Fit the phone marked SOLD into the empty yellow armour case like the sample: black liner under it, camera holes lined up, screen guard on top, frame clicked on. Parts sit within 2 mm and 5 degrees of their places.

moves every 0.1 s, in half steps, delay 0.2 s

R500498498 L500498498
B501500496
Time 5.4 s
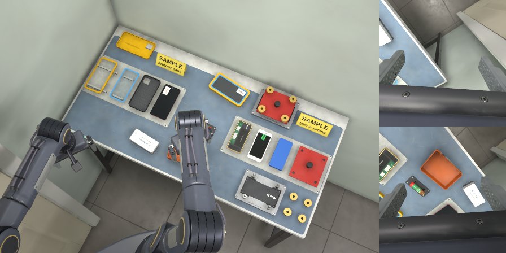C570 R497841355500600500411500455110e503758281 L407839349500600500411500455110e383767275

B503499486
B504498481
L500500498 B503499486
hold
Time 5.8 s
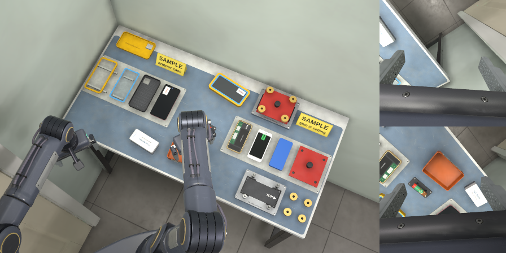C570 R499841354500600500410500457110e504758280 L409839351500600500410500457110e383767277

hold
hold
hold
hold
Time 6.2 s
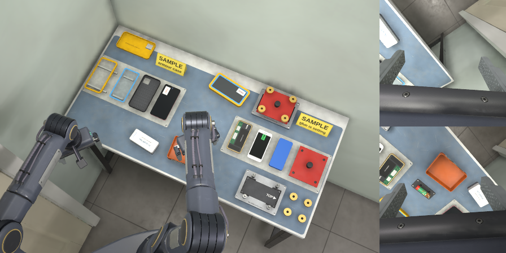C570 R501841354500600500409500458110e505758279 L411839351500600500409500458110e384767279

B502499495
B506496483
B511493468
B515489454
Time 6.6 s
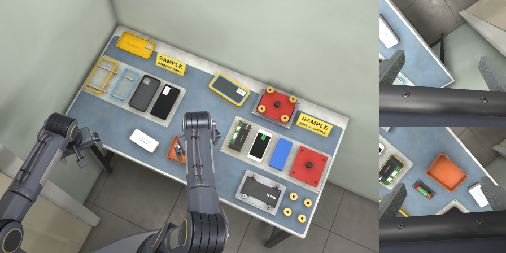C570 R502841354500600500409500459110e505758280 L412839352500600500409500459110e384767280

B519487443
B521485434
B523483428
B523482427
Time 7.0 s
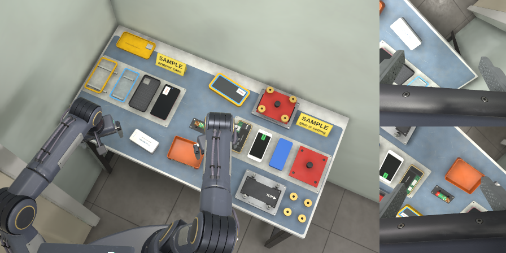C570 R519841353500600500404500473110e510758279 L429839364500600500404500473110e391767294

B523484431
B520486439
B518488446
B513491460
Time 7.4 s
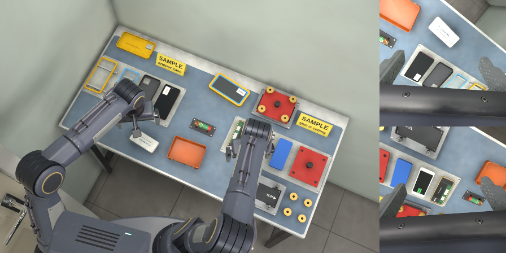C570 R543841347500600500400500494110e518758276 L458839377500600500400500494110e405767316

B508494474
B504497488
B504499490
B508500479
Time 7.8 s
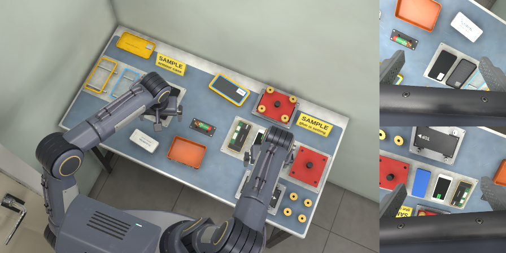C570 R555841341500600500400500505110e523758273 L473839380500600500400500505110e416767328

B514499464
B521497449
B525496440
B528496432
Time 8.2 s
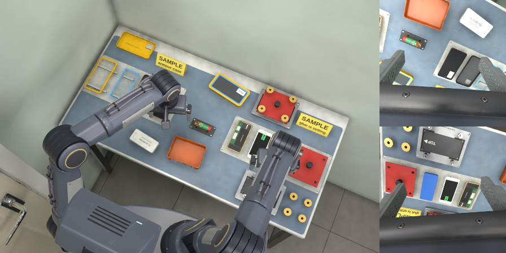C570 R560841337500600500401500512110e524758273 L482839383500600500401500512110e420767334

B528496429
B528496427
B527496432
B525496438
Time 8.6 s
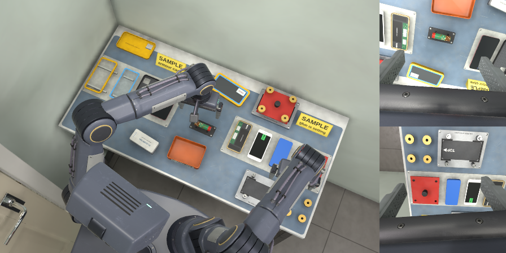C570 R575841327500600500405500532110e526758270 L507839387500600500405500532110e436767351

B520497449
B514498462
B509499478
B504500491
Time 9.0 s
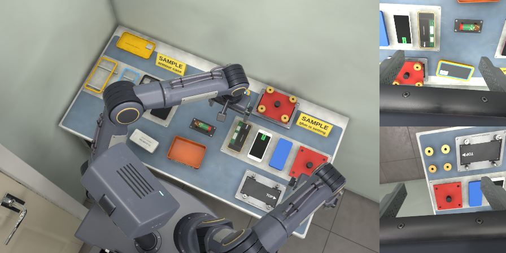C570 R585841315500600500412500548110e527758267 L529839386500600500412500548110e453767363

hold
hold
hold
hold
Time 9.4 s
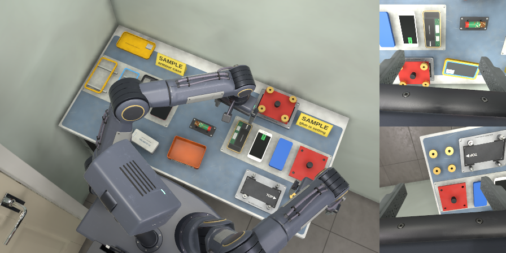C570 R586841312500600500414500550110e527758267 L532839385500600500414500550110e457767365

L477508511500500500472
L453518525
L425528541500498500500
L406536552500496500500
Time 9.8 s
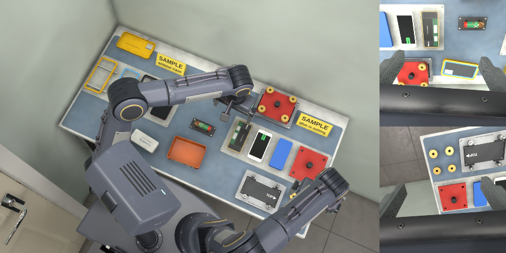C570 R586841312500600500414500550110e527758267 L529841387500600500414500550110e456766366

L399540557500496500500
L395542557500496500500
L395542557500496500500
L395542557500494500500
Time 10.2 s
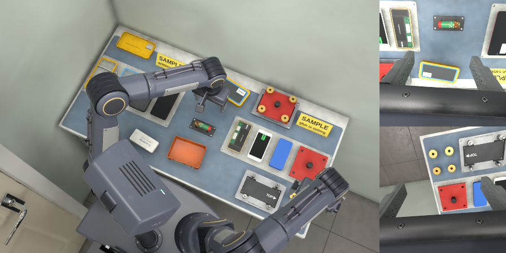C570 R586841313500600500414500550110e527758267 L510849398500600500412500548082e444764368

L399540557
L395542559500496500500
L395542559500494500500
L397542557
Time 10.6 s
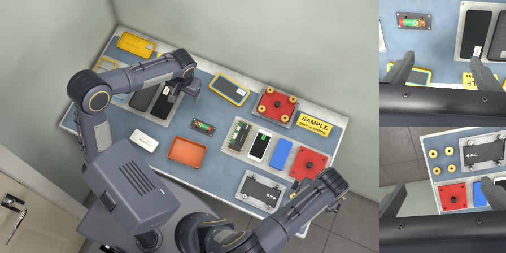C570 R586841313500600500414500550110e527758267 L488858410500600499411500546082e432763370

L397542557502496500500
L403540554502496500500
L410536549500496502500
L423530541
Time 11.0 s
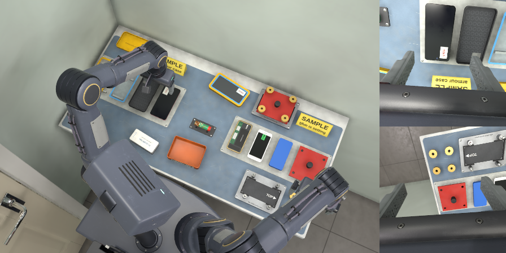C570 R586841313500600500414500550110e527758267 L466867423501600500409501542082e425764372

L442522530502498500500
L460516520
L481506509
L494500503
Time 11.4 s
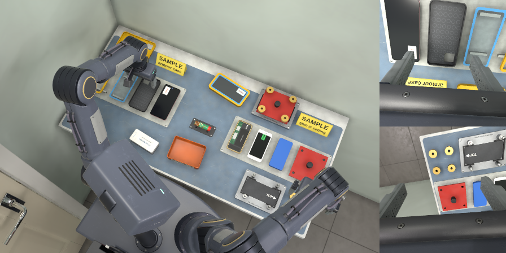C570 R586841313500600500414500550110e527758267 L451874431501600500409501541082e421767376

L500498500
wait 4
L499498496
hold
hold
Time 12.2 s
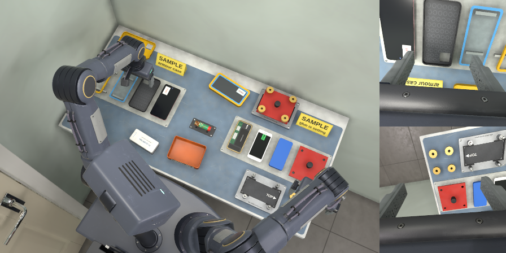C570 R586841313500600500414500550110e527758267 L450874432500600500409500541082e421767377

hold
L503520504
L509544507500502500500
L512562510
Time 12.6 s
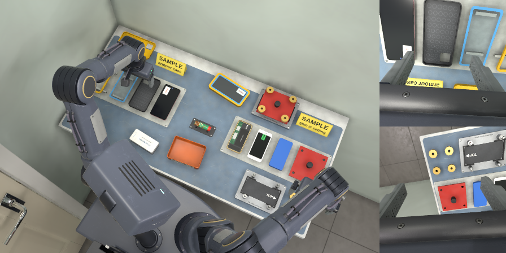C570 R586841313500600500414500550110e527758267 L450874432500600500409500541082e421767377

L514568510500504500500
L511558508
L507540507500502500500
L503518504
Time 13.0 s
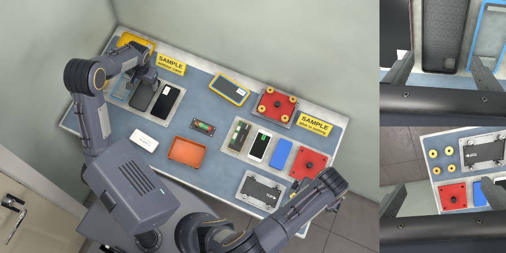C570 R586841313500600500414500550110e527758267 L453888434500600500410500543082e426772385

hold
hold
hold
L500512498
L500524498
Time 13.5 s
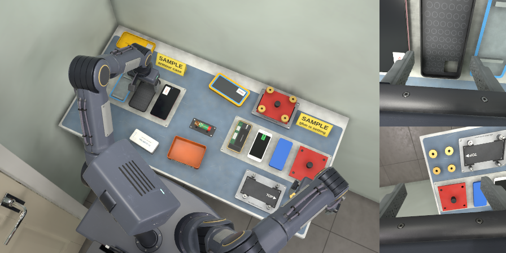C570 R586841313500600500414500550110e527758267 L453892435500600499410500543082e428775389

L498526498
L498520498
L498512498
L500504498
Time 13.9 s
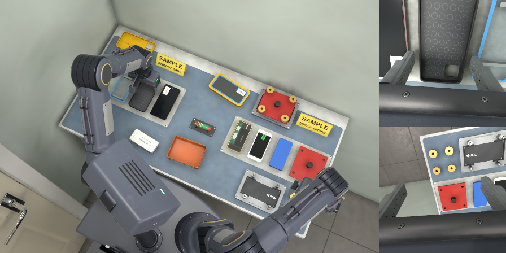C570 R586841313500600500414500550110e527758267 L453896435500600499410500543082e429777391

L500500498
L500500498500500500490
hold
hold
hold
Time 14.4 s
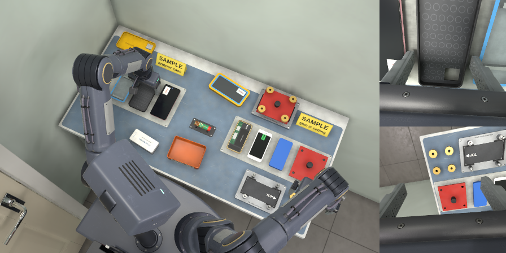C570 R586841313500600500414500550110e527758267 L453898435500600499410500543082e430778392

hold
hold
L500496498
L500492498
L500484498
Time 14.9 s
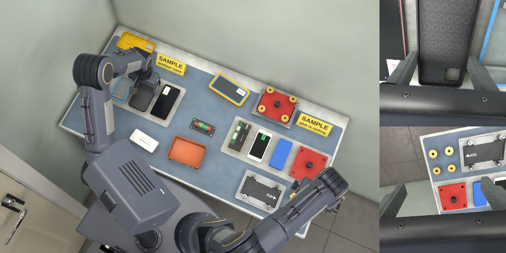C570 R586841313500600500414500550110e527758267 L453898435500600499410500543073e430778392

L498474498
L498470498
L500478500
hold
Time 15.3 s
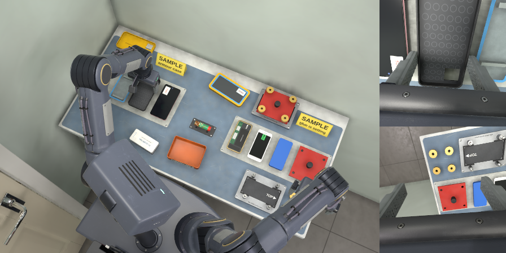C570 R586841313500600500414500550110e527758267 L453894435500600499410500543073e429776390

hold
hold
L495480507500508500500
L493462519500520500500
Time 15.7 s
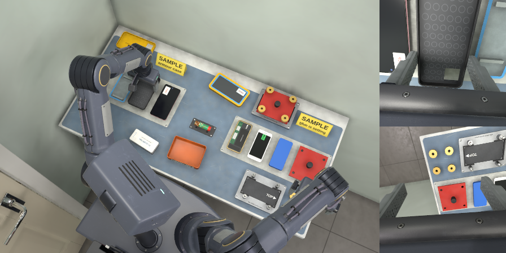C570 R586841313500600500414500550110e527758267 L453892435500600499410500543073e428775389

L488464540500542500500
L484476555500564500500
L480488559500572500500
L482494557500574500500
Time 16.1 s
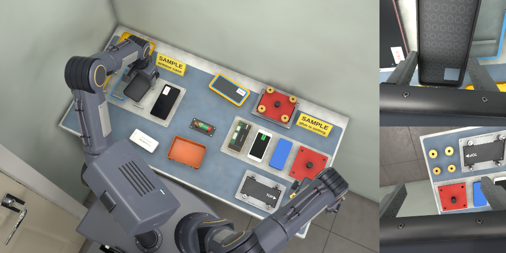C570 R586841313500600500414500550110e527758267 L452886441500600499422500562073e426775389

L484498555500576500500
L485498553502574500500
L483498553502574500500
L484500555500576500500
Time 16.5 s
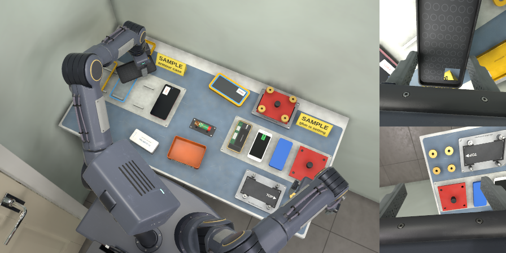C570 R586841313500600500414500550110e527758267 L448885454500600499466501594073e422781395

L482506557500576500500
L482512561500572500500
L482528557500556500500
L485542551502536500500
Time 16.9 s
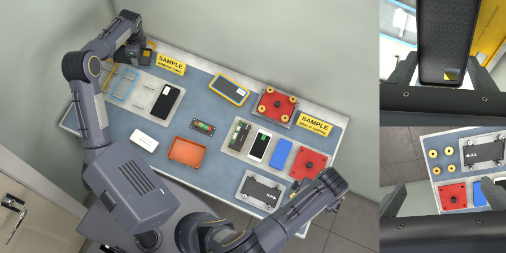C570 R586841313500600500414500550110e527758267 L444886466499600499521501598073e418789401

L490542530502516500500
L497532508
L500516498
L500506498
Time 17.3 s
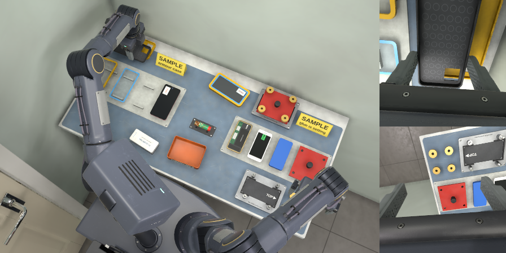C570 R586841313500600500414500550110e527758267 L442894475499600499543501590073e418800409

hold
hold
L506498513504502499500
L510498529508502499500
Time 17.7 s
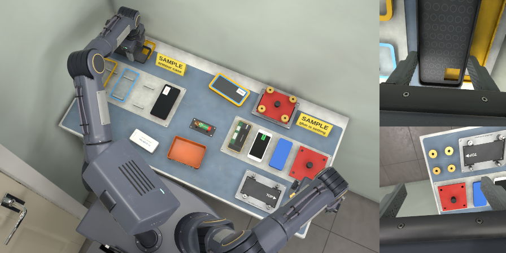C570 R586841313500600500414500550110e527758267 L441896475499600500542500591073e418802409

L513500536510500501500
L511502533508500501500
L507502521506500501500
L503504510
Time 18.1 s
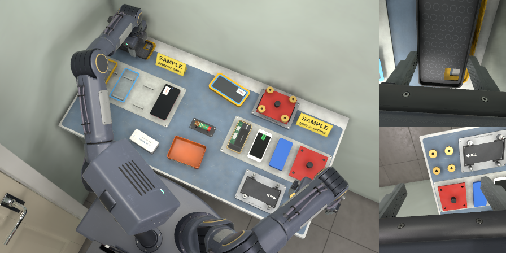C570 R586841313500600500414500550110e527758267 L444896481499600505543496590073e420804411

L502504502
L502504498502500500500
L503502493
L503500490
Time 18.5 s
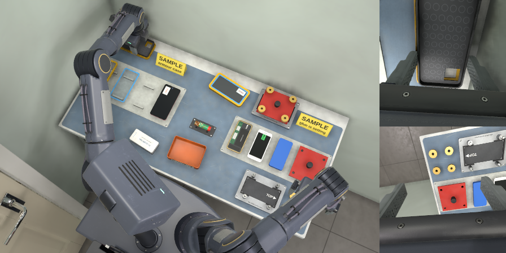C570 R586841313500600500414500550110e527758267 L444897484499600507543494590073e422806412

L501500492496500501500
L499502496492500499500
L500506498490500499500
L500510498492500499500
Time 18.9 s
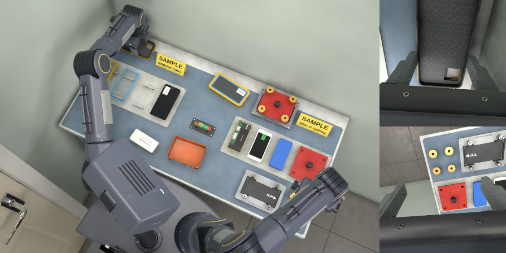C570 R586841313500600500414500550110e527758267 L445898482499600505543496590073e422806412

L500506498494500499500
hold
hold
hold
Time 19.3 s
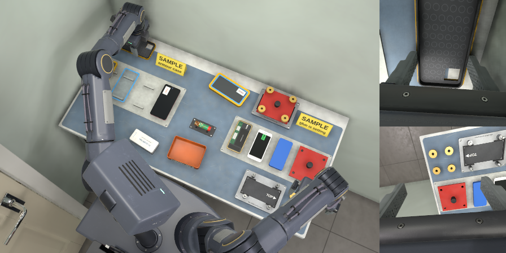C570 R586841313500600500414500550110e527758267 L445900482500600500543500590073e423810414

L500500500502500500507
hold
hold
L500500498500500500500
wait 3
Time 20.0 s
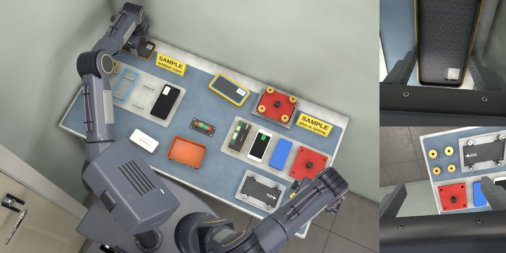C570 R586841313500600500414500550110e527758267 L445900482500600500543500590080e423811414

hold
hold
L499474496500500500495
L502450488500494500500
L518436459500472500500
